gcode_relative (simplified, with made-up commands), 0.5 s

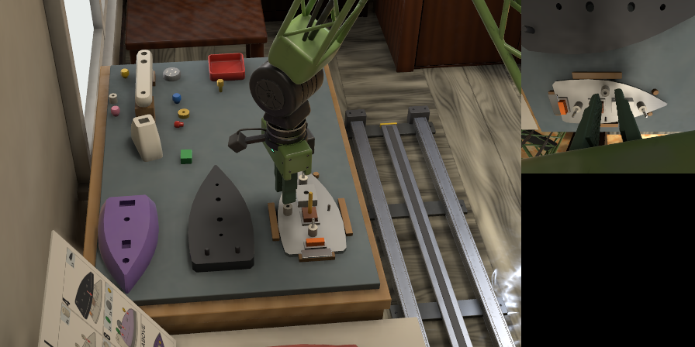R 695 81 57, 0 -1 -100, 90 -45 0, 23. Base. Camera -36 906 1054, 53 -55 -65, -72 -69 0

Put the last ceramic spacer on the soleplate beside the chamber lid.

G91 G1 X102.1 Y-1.2 Z32.9 A0.0 B0.1 C-6.4 S25.8
